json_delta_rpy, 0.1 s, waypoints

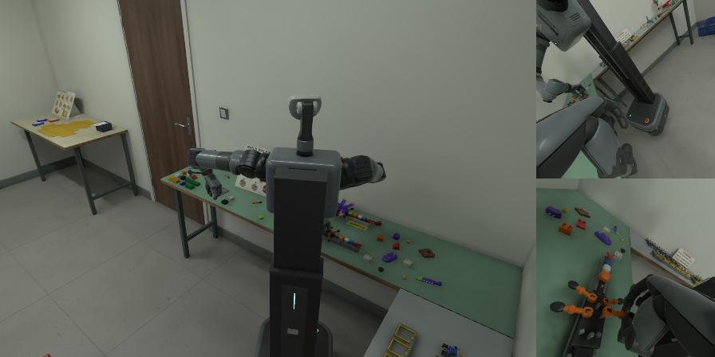R 281 -102 839, 0 -1 -100, -74 -67 1, 0, tips 17 36 107, 25 53 108, 6 45 64, -14 43 56. L 397 522 923, -2 -2 -100, 59 81 -2, 13, tips 17 -26 108, 26 -67 109, 6 -44 74, -13 -40 67. Base. Camera -1146 -58 1889, 87 15 -46, 17 -99 0

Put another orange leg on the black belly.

{"right": {"position": {"x": 0.7, "y": 0.0, "z": -2.2}, "rotation": {"roll": 0.2, "pitch": -0.1, "yaw": 0.1}, "thumb": {"thumb_x": 2.2, "thumb_y": 6.2, "thumb_z": -2.4}, "index": {"index_x": -0.9, "index_y": -6.0, "index_z": -3.6}, "middle": {"middle_x": 0.0, "middle_y": -1.0, "middle_z": 1.2}, "ring": {"ring_x": 0.2, "ring_y": -0.4, "ring_z": 0.3}}, "left": {"position": {"x": -0.2, "y": -0.2, "z": 0.2}, "rotation": {"roll": 0.3, "pitch": 0.1, "yaw": -0.5}, "thumb": {"thumb_x": 0.0, "thumb_y": 0.6, "thumb_z": 0.4}, "index": {"index_x": -0.4, "index_y": 0.1, "index_z": -0.2}, "middle": {"middle_x": 0.0, "middle_y": -0.1, "middle_z": -0.5}, "ring": {"ring_x": -0.2, "ring_y": 0.0, "ring_z": -0.8}}}
